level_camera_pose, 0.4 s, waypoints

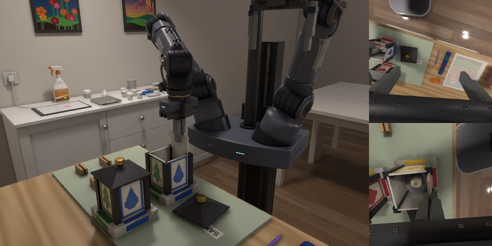R -19 307 788, -1 100 0, 76 0 65, 3. L 207 31 638, 0 100 0, 80 0 -60, 110. Base. Camera 479, 0 31 95, 100 1 0
R495577447499600500576500565003 L552508410500600500580500440110 B500500500

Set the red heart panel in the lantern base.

R495589447500600500575500566000
